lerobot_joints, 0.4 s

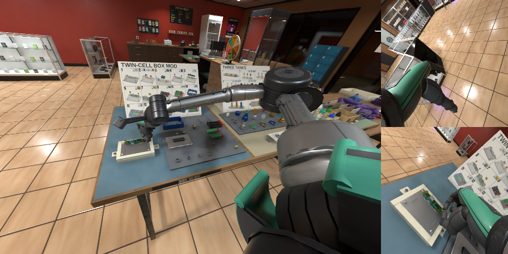R joints 121 58 -120 118 56 -58 75, 535 -196 36, 6 1 -100, 100 -4 6, 0, tips 17 36 106, 19 55 108, 7 45 72, -9 41 65, -21 40 59. L joints 109 68 -61 106 69 -112 58, 477 359 298, 0 0 -100, -85 -53 0, 96, tips 15 12 123, 21 -106 124, 4 -106 125, -13 -107 122, -28 -104 102. Torso joints 233. Base. Head -40 30. Camera 130 -59 400, 59 -56 -59, -64 -76 9
{"right_j1.pos": 120.8, "right_j2.pos": 57.9, "right_j3.pos": -120.2, "right_j4.pos": 118.1, "right_j5.pos": 55.8, "right_j6.pos": -58.4, "right_j7.pos": 75.3, "right_grip.pos": 0, "right_thumb_x.pos": 16.6, "right_thumb_y.pos": 36.3, "right_thumb_z.pos": 106.1, "right_index_x.pos": 18.6, "right_index_y.pos": 55.2, "right_index_z.pos": 108.0, "right_middle_x.pos": 6.8, "right_middle_y.pos": 44.5, "right_middle_z.pos": 72.1, "right_ring_x.pos": -9.4, "right_ring_y.pos": 40.8, "right_ring_z.pos": 65.3, "right_little_x.pos": -21.1, "right_little_y.pos": 40.2, "right_little_z.pos": 58.7, "left_j1.pos": 109.2, "left_j2.pos": 67.7, "left_j3.pos": -60.7, "left_j4.pos": 106.1, "left_j5.pos": 68.7, "left_j6.pos": -111.5, "left_j7.pos": 57.8, "left_grip.pos": 100, "left_thumb_x.pos": 15.1, "left_thumb_y.pos": 12.0, "left_thumb_z.pos": 123.1, "left_index_x.pos": 21.1, "left_index_y.pos": -105.7, "left_index_z.pos": 124.2, "left_middle_x.pos": 4.0, "left_middle_y.pos": -106.2, "left_middle_z.pos": 125.3, "left_ring_x.pos": -12.5, "left_ring_y.pos": -106.9, "left_ring_z.pos": 121.5, "left_little_x.pos": -28.1, "left_little_y.pos": -104.4, "left_little_z.pos": 102.2, "t1.pos": 233.0, "forward.pos": 0.0, "left.pos": 0.0, "turn_left.pos": 0.0, "pan.pos": -40.3, "tilt.pos": 29.9}

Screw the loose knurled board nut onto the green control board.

{"right_j1.pos": 120.7, "right_j2.pos": 57.9, "right_j3.pos": -120.3, "right_j4.pos": 118.2, "right_j5.pos": 55.7, "right_j6.pos": -58.4, "right_j7.pos": 75.4, "right_grip.pos": 4, "right_thumb_x.pos": 17.2, "right_thumb_y.pos": 33.5, "right_thumb_z.pos": 105.0, "right_index_x.pos": 19.1, "right_index_y.pos": 60.2, "right_index_z.pos": 107.3, "right_middle_x.pos": 6.8, "right_middle_y.pos": 44.5, "right_middle_z.pos": 71.3, "right_ring_x.pos": -9.4, "right_ring_y.pos": 40.8, "right_ring_z.pos": 65.4, "right_little_x.pos": -20.4, "right_little_y.pos": 40.3, "right_little_z.pos": 57.9, "left_j1.pos": 109.2, "left_j2.pos": 67.7, "left_j3.pos": -60.7, "left_j4.pos": 106.1, "left_j5.pos": 68.7, "left_j6.pos": -111.6, "left_j7.pos": 57.8, "left_grip.pos": 100, "left_thumb_x.pos": 15.1, "left_thumb_y.pos": 12.0, "left_thumb_z.pos": 123.1, "left_index_x.pos": 21.1, "left_index_y.pos": -105.7, "left_index_z.pos": 124.2, "left_middle_x.pos": 4.0, "left_middle_y.pos": -106.2, "left_middle_z.pos": 125.3, "left_ring_x.pos": -12.5, "left_ring_y.pos": -106.9, "left_ring_z.pos": 121.5, "left_little_x.pos": -28.1, "left_little_y.pos": -104.4, "left_little_z.pos": 102.2, "t1.pos": 233.0, "forward.pos": 0.0, "left.pos": 0.0, "turn_left.pos": 0.0, "pan.pos": -40.3, "tilt.pos": 29.9}
